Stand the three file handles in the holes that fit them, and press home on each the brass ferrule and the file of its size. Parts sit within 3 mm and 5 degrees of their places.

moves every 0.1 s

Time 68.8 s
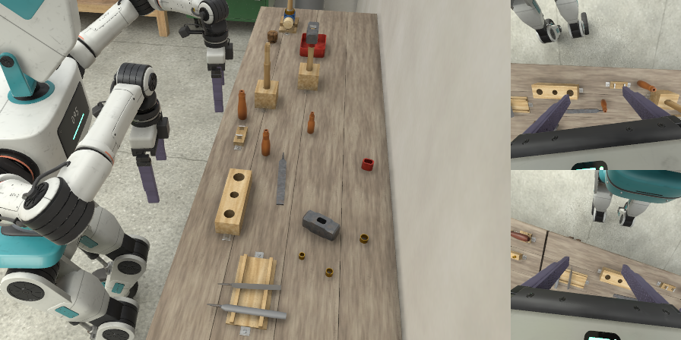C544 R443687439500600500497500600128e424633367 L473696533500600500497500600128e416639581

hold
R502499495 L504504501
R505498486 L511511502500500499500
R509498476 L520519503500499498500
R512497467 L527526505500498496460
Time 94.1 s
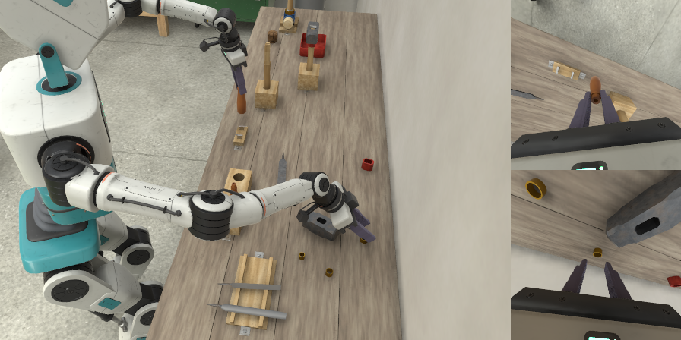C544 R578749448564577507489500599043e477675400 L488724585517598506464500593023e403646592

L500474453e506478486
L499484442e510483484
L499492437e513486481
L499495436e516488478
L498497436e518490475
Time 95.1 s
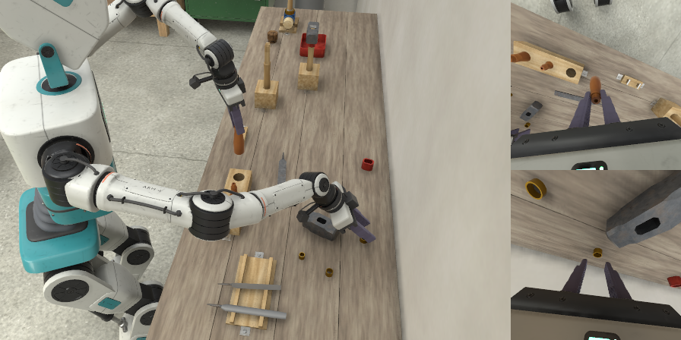C544 R578749448564577507489500599043e477675400 L487717518516598507464499593023e421633564

L499501445e515500464
L499503455e512501469
L499506470
L500507483
R500500500 L500505493
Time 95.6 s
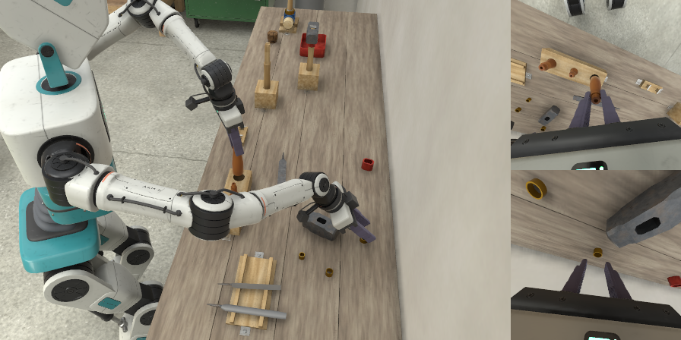C544 R578749448564577507489500599043e477675400 L487719500516598506464500593023e427634549

hold
hold
hold
L501505501
L502511501500501500500
L502516501
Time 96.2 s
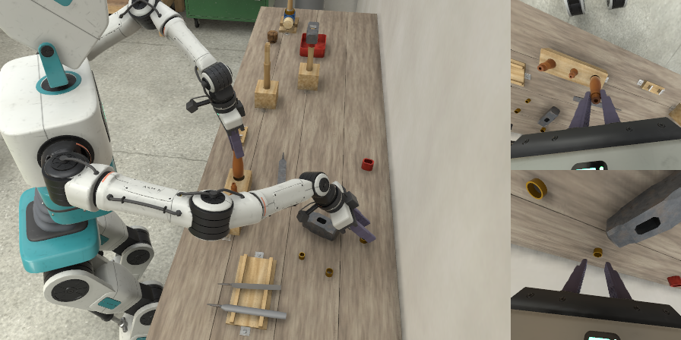C544 R578749448564577507489500599043e477675400 L487722500516598506464500593023e427635549

L501519500
L499522500
L499523500
L500517500
L500510500
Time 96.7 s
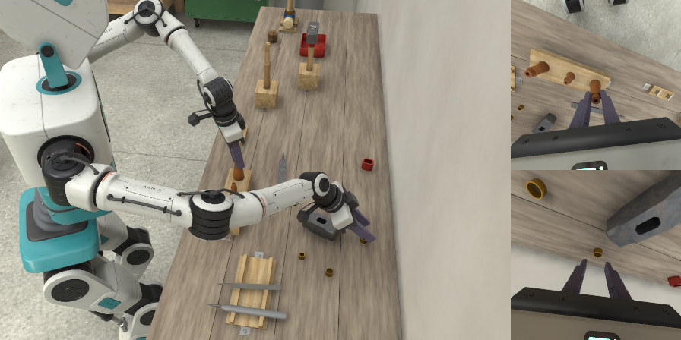C544 R578749448564577507489500599043e477675400 L487733500516598506465500594023e430640549

L500504500
hold
hold
L500500500500500500516
hold
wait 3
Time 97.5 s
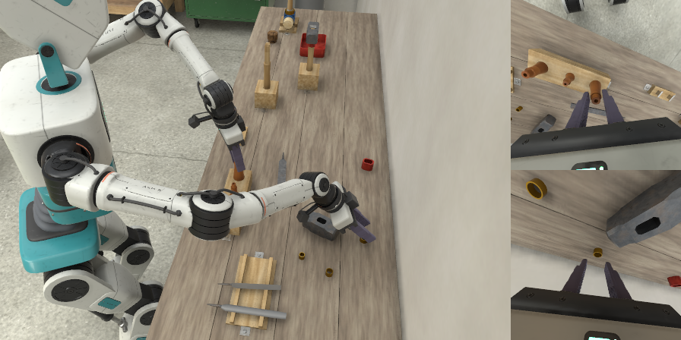C544 R578749448564577507489500599043e477675400 L487734500516598506465500594039e430641549

hold
R500504500 L500495500
R499512501 L500486500
R499516501 L500476503
R499515501 L501467506e491484505
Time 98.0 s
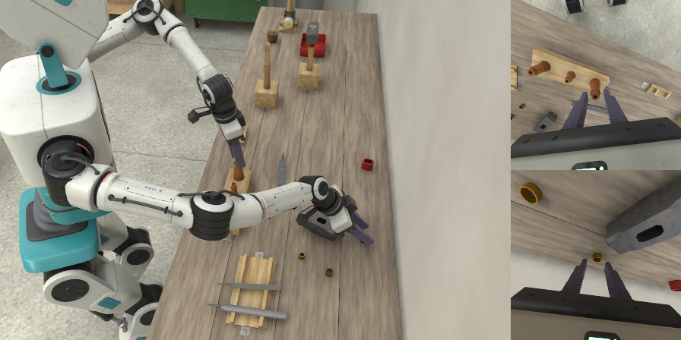C544 R578753448564577507489500599043e477677401 L487728500517598506465500594039e429638550

R499511501500500500493 L499468516e489483511
R500506500 L498475531e486486523
L498485542
L498492547
R500500500500500500493 L497497548
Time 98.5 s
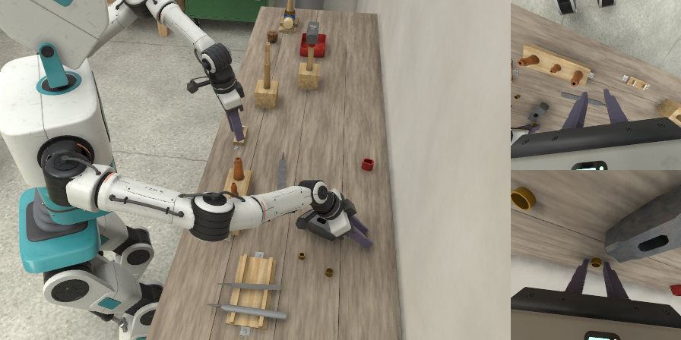C544 R578756448564577507489500599036e477679402 L486716518517598506465500594039e421632563

L497500548
R500500500500500500493 L497501547e484502528
L497502547e483502525
R500500500500500500493 L497501544e484503523
L498501538e486504519
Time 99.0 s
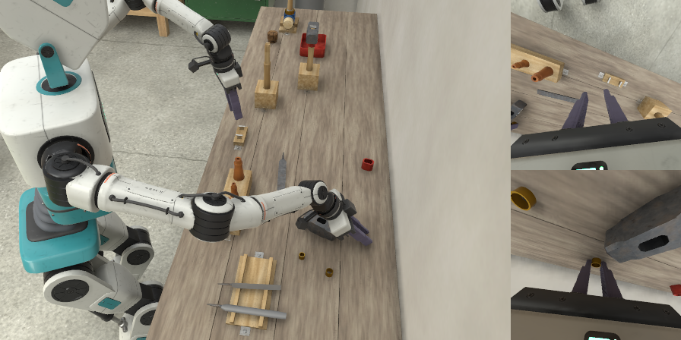C544 R578756448564577507489500599022e477679402 L484717543517598506465500594039e411634578

L498501529
L499501520
L499500511
L500500504
L500500501
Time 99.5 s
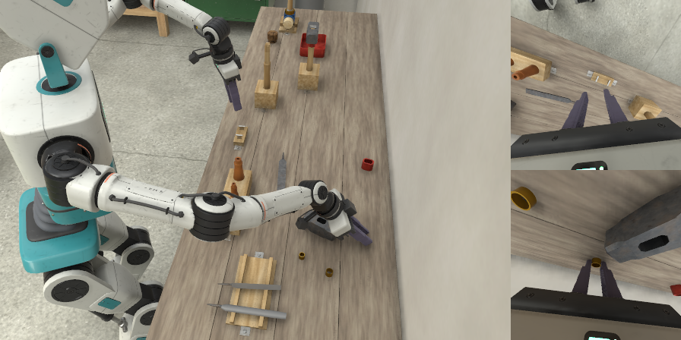C544 R578756448564577507489500599022e477679402 L484717553516598506465500594039e408635583

hold
hold
R499490500
R498478501
R492468505500500501500
R483465510500500502500
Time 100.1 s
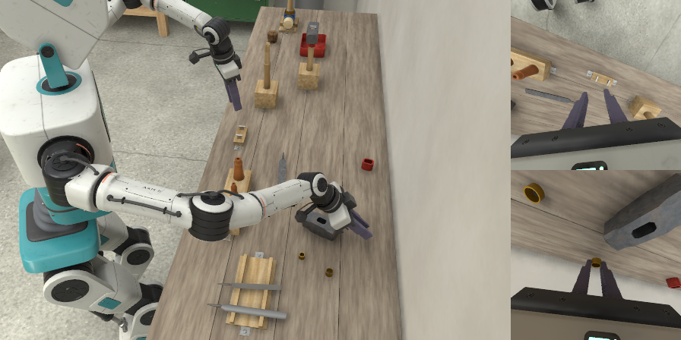C544 R576748449564577507489500599022e477674399 L484717553516598506465500594039e408635583

R471468518499500504500
R462474524499500507500
R456480528499500508500
R454484528499500509500
R453486529499500509500
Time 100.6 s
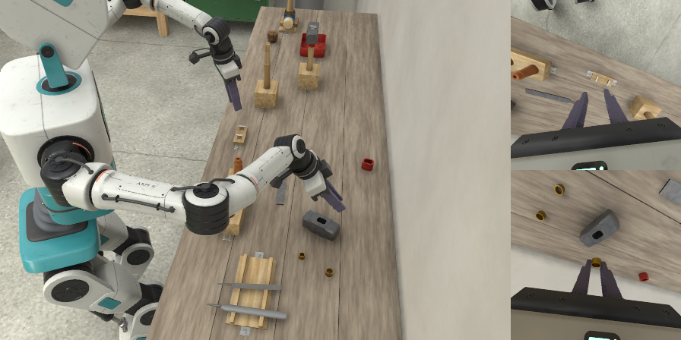C544 R555734462555583506489500599022e476665397 L484717553516598506465500594039e408635583

R452487530499500509500e502484511
R452489530499500509500
R452489530499500509500
R452489530499500509500
R452489529499500509500
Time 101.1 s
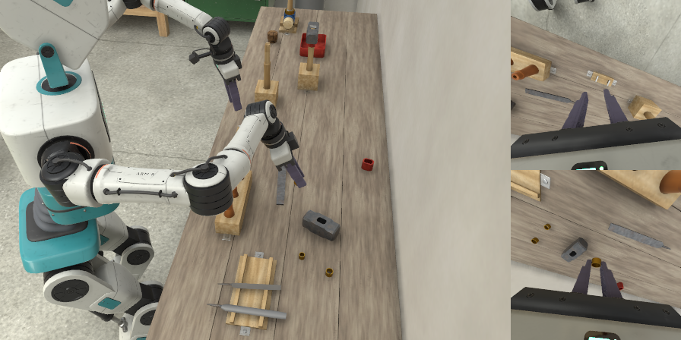C544 R529727478541591504489500599022e477658404 L484717553516598506465500594039e408635583

R452489529500500509500
R453489530500500509500
R453490530499500509500
R454490529499500508500
R459491525500500505500
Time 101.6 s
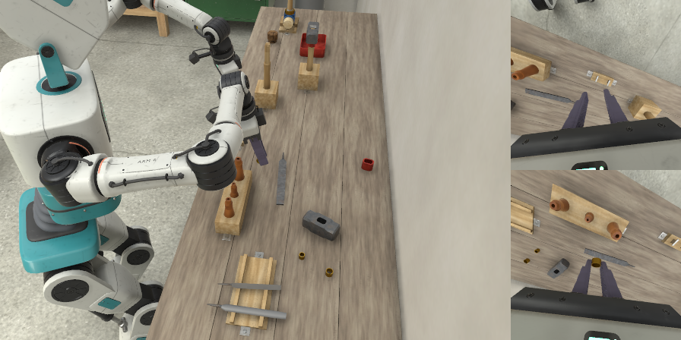C544 R503721494527596503489500599022e478654417 L484717553516598506465500594039e408635583

R467495520500500503500
R478500514
R488504508
R495505503
hold
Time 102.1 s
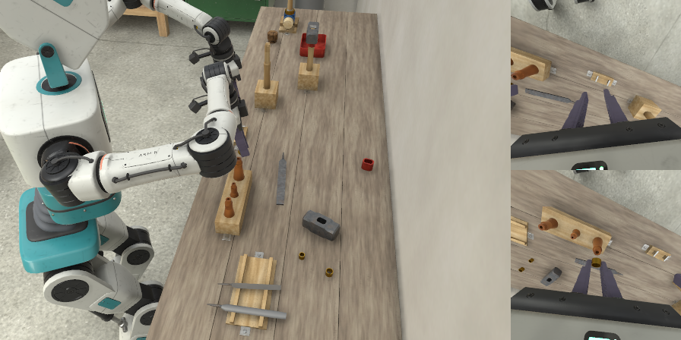C544 R492721500524597502490500599022e478653423 L484717553516598506465500594039e408635583

hold
hold
R496506500
R493511499
R495510499
